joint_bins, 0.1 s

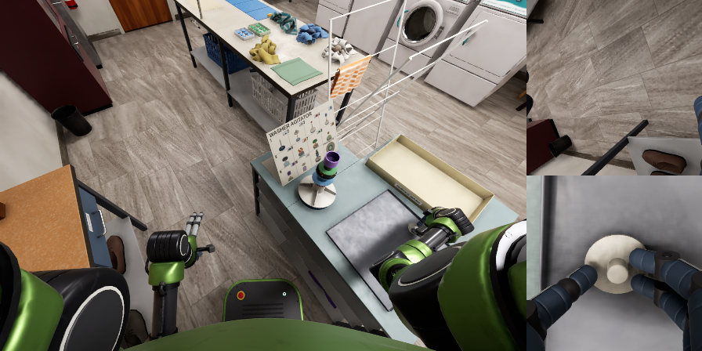R joints 61 19 66 17 -48 153, 371 -705 33, 0 0 -100, -75 66 0, 26, tips 0 -22 146, 12 20 146, -12 21 147. L joints 2 -36 144 0 -108 -2, 316 224 193, 64 -1 -77, -77 1 -64, 126, tips 0 75 145, 12 -74 147, -12 -74 147. Torso joints 702. Base. Camera 101 -4 915, 54 -1 -84, -3 -100 0

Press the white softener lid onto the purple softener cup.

128 128 128 128 128 128 49 128 130 128 128 126 128 128 126 128 128 128 128 128 128 128 255 128 128 128 128 128 128 128 128 128 128 128 128 128
